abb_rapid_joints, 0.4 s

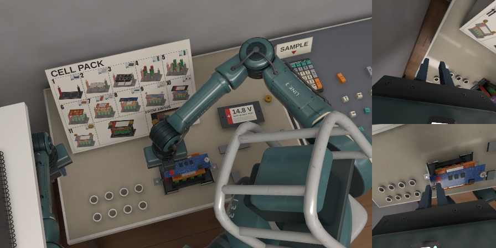R joints 91 10 -106 99 -92 73 116, 382 24 913, 0 1 -100, -45 -89 -1, 13. L joints 78 38 -84 68 81 -85 -162, 568 273 917, -1 0 -100, -20 -98 0, 26. Torso joints 433. Base. Camera 11 309 2144, 32 -31 -90, -67 -74 2
T_ROB_R: MoveAbsJ [90.6,10.1,-106.4,99.3,-92.2,73.5,115.9], vmax, fine, tool0;
T_ROB_R: g_MoveTo 13.2;
T_ROB_L: MoveAbsJ [77.5,38.1,-83.9,68.3,81.5,-85.2,-161.8], vmax, fine, tool0;
T_ROB_L: g_MoveTo 26.0;
Set_torso [433.1];
Set_base [0.0,0.0,0.0];

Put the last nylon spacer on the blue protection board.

T_ROB_R: MoveAbsJ [88.7,9.6,-107.9,98.4,-94.2,72.0,116.3], vmax, fine, tool0;
T_ROB_R: g_MoveTo 10.0;
Set_base [0.0,-0.1,0.0];
